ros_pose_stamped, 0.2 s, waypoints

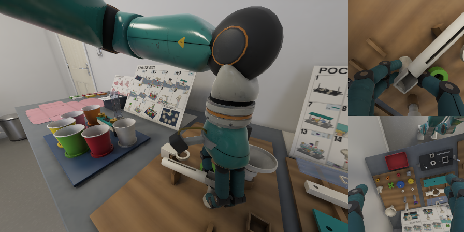R 285 -332 370, 0 0 -100, 0 100 0, 126, tips 0 -75 146, 12 74 147, -12 74 147. L 332 122 50, 0 0 -100, 59 81 0, 13, tips 0 15 146, 12 -14 147, -12 -16 146. Base. Head 46 24. Camera 172 66 269, 64 66 -41, 72 -70 0
right_pose: {position: {x: 0.2846, y: -0.3318, z: 0.3701}, orientation: {x: 0.000, y: -1.000, z: 0.002, w: 0.001}}
right_gripper: {position: 0.1261}
right_thumb: {thumb_x: 0.0000, thumb_y: -0.0749, thumb_z: 0.1456}
right_index: {index_x: 0.0115, index_y: 0.0737, index_z: 0.1467}
right_middle: {middle_x: -0.0115, middle_y: 0.0737, middle_z: 0.1467}
left_pose: {position: {x: 0.3323, y: 0.1223, z: 0.0502}, orientation: {x: 0.308, y: 0.951, z: 0.000, w: 0.002}}
left_gripper: {position: 0.0128}
left_thumb: {thumb_x: 0.0000, thumb_y: 0.0147, thumb_z: 0.1455}
left_index: {index_x: 0.0115, index_y: -0.0144, index_z: 0.1469}
left_middle: {middle_x: -0.0115, middle_y: -0.0161, middle_z: 0.1464}
base: {forward: 0.0000, left: 0.0000, turn_left: 0.000}
head: {pan: 0.800, tilt: 0.419}

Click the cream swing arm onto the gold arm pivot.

right_pose: {position: {x: 0.2847, y: -0.3320, z: 0.3698}, orientation: {x: 0.000, y: -1.000, z: 0.000, w: -0.001}}
right_index: {index_x: 0.0115, index_y: 0.0736, index_z: 0.1468}
right_middle: {middle_x: -0.0115, middle_y: 0.0736, middle_z: 0.1468}
left_pose: {position: {x: 0.3321, y: 0.1222, z: 0.0504}, orientation: {x: 0.309, y: 0.951, z: 0.001, w: 0.003}}
left_gripper: {position: 0.0077}
left_thumb: {thumb_x: 0.0000, thumb_y: 0.0137, thumb_z: 0.1455}
left_index: {index_x: 0.0115, index_y: -0.0134, index_z: 0.1469}
left_middle: {middle_x: -0.0115, middle_y: -0.0121, middle_z: 0.1464}
base: {forward: -0.0008, left: -0.0003, turn_left: 0.000}
head: {pan: 0.794, tilt: 0.419}
